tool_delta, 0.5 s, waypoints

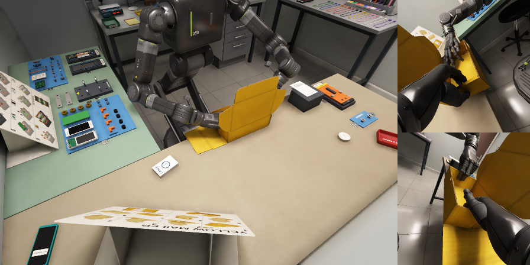R 90 721 707, 30 93 18, 95 -32 6, 0, tips 56 104 74, 25 83 124, -4 128 123, -18 145 97, -40 123 84. L 277 675 803, -10 99 -6, 85 12 52, 13, tips 16 -35 123, 23 -62 125, 6 -63 124, -10 -43 56, -22 -42 51. Base. Camera 1524, 0 73 69, 100 1 0

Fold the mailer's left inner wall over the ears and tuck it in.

R501495510503501501500t500500500i500497500m500501500r500500500l500500501 L499502494514500501487t502467483i497517493m499519490r499499500l501500501 B500500500
